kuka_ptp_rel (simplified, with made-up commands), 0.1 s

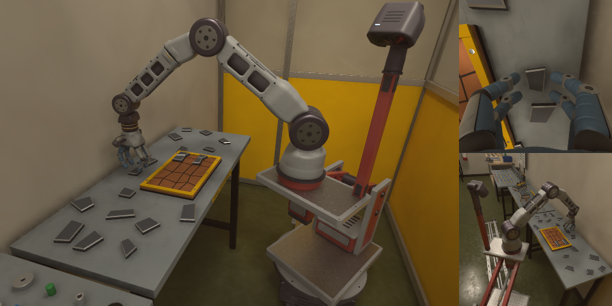R joints 49 45 87 0 48 13, 720 -477 37, 0 0 -100, 48 -88 0, 48, tips 18 -32 147, 18 32 146, -18 32 147, -18 -32 146. Torso joints 361. Base. Camera 1051 476 546, -59 -68 -43, -76 65 2

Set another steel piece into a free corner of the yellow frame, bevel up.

PTP_REL {A1 -0.06, A2 0.09, A3 0.13, A4 -0.01, A5 -0.22, A6 0.06}
GRIP(47.4)
